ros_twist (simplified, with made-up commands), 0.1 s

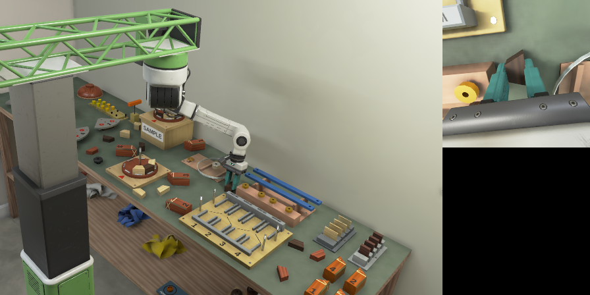R 717 -20 30, -14 -1 -99, -11 99 0, 29. Base. Camera -601 -1085 1126, 66 58 -48, 69 -72 10

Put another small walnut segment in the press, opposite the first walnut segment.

twist: {linear: {x: -0.005, y: 0.024, z: 0.152}, angular: {x: 0.00, y: 0.00, z: 0.00}}
gripper: {position: 0.013}
cmd_vel: {linear: {x: 0.000, y: 0.000}, angular: {z: 0.00}}
